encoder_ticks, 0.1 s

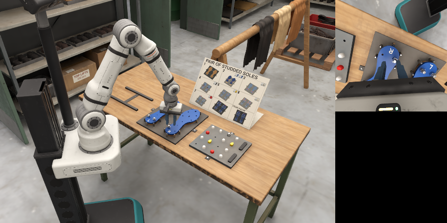R joints -17 25 128 0 27 129, 450 123 60, 1 0 -100, -93 38 0, 28. Torso joints 552. Base. Camera 228 -1059 1022, 14 79 -59, 99 -17 0
1849,2335,3499,2051,2353,3519,28,552,0,0,2048

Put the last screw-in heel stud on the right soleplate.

1887,2355,3421,2053,2406,3219,28,552,0,0,2048
